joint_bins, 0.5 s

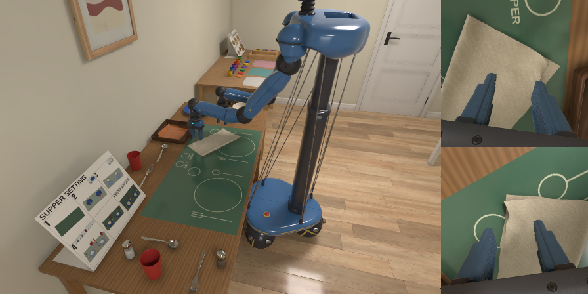R joints -15 11 94 2 -106 -59, 480 -103 838, -4 2 -100, -96 27 4, 49. L joints -10 27 70 -1 -99 -96, 582 134 840, -4 2 -100, 96 -27 -4, 46. Torso joints 704. Base. Camera 70 1452 1719, 22 -80 -56, -97 -26 -1

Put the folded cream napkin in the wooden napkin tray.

123 139 115 124 134 68 122 126 102 170 130 118 193 126 128 128 128 128
